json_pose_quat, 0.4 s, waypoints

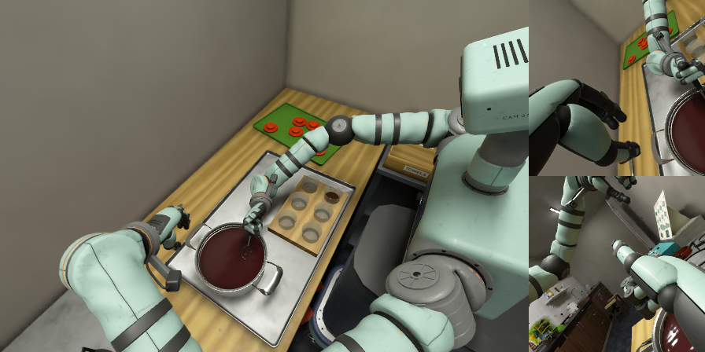R 403 220 192, -89 44 11, 46 88 14, 0, tips 54 80 67, 19 38 47, 4 38 45. L 521 358 308, 11 -14 -98, -37 91 -17, 27, tips 12 -19 105, 17 -58 105, 4 -59 105. Base. Camera 238 466 772, 36 -54 -76, -84 -54 -2
{"right": {"position": [0.403, 0.220, 0.192], "rotation": [0.712, -0.106, -0.657, -0.223], "gripper": 0.000, "thumb": [0.054, 0.080, 0.067], "index": [0.019, 0.038, 0.047], "middle": [0.004, 0.038, 0.045]}, "left": {"position": [0.521, 0.358, 0.308], "rotation": [0.038, -0.194, 0.977, -0.081], "gripper": 0.027, "thumb": [0.012, -0.019, 0.105], "index": [0.017, -0.058, 0.105], "middle": [0.004, -0.059, 0.105]}, "base": [0.000, 0.000, 0.000]}

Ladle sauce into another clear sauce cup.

{"right": {"position": [0.407, 0.222, 0.183], "rotation": [0.720, -0.115, -0.648, -0.219], "index": [0.019, 0.040, 0.047], "middle": [0.004, 0.039, 0.044]}, "left": {"rotation": [0.038, -0.195, 0.977, -0.083], "gripper": 0.026, "thumb": [0.012, -0.020, 0.105]}, "base": [0.000, -0.001, 0.000]}
